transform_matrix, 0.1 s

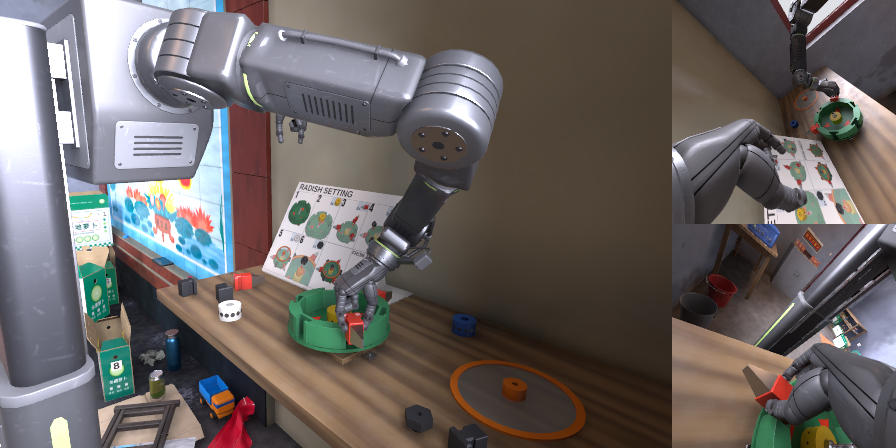R 292 -284 90, -1 0 -100, -85 53 1, 12, tips 14 22 104, 13 55 106, 6 38 52, -8 36 47, -18 35 43. L 470 97 399, 0 0 -100, -17 99 0, 33, tips 12 -7 104, 12 -70 105, 5 -36 62, -8 -34 55, -18 -33 50. Base. Camera -192 -699 407, 71 67 -21, 69 -72 2
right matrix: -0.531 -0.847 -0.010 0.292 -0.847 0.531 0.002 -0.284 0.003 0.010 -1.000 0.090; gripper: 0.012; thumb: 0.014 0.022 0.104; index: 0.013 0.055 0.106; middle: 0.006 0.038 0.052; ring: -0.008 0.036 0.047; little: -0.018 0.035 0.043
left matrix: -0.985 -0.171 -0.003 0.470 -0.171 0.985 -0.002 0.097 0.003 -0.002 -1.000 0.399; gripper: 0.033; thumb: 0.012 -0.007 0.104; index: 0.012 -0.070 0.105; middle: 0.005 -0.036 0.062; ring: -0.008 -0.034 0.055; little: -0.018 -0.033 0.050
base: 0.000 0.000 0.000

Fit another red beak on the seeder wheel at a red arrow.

right matrix: -0.531 -0.847 0.008 0.292 -0.847 0.531 0.023 -0.285 -0.024 0.006 -1.000 0.072; gripper: 0.000; thumb: 0.014 0.038 0.099; index: 0.016 0.038 0.100; middle: 0.006 0.037 0.053
left thumb: 0.012 -0.008 0.104; index: 0.012 -0.069 0.105; middle: 0.005 -0.037 0.061
